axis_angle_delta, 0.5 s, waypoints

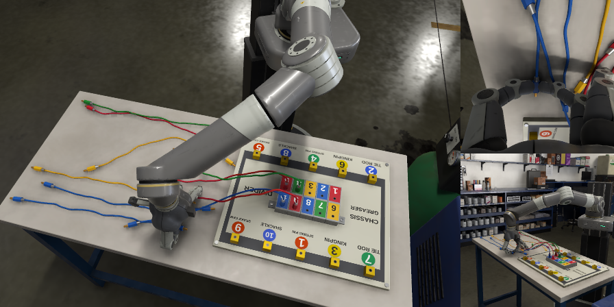R 511 -470 10, -4 2 -100, -90 43 5, 5, tips 0 -17 158, 30 114 166, 0 12 160, -30 120 161. Base. Camera 910 -408 919, -55 12 -83, 22 97 0

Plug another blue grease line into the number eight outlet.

position: 0.0 0.0 2.6; rotation: -0.01 0.71 0.71 0.1; gripper: 0.0; thumb: 0.0 0.6 -0.3; index: 0.0 -0.2 0.2; middle: 0.0 -1.0 -0.5; ring: 0.0 -1.4 1.0
base: 0.0 0.0 0.0
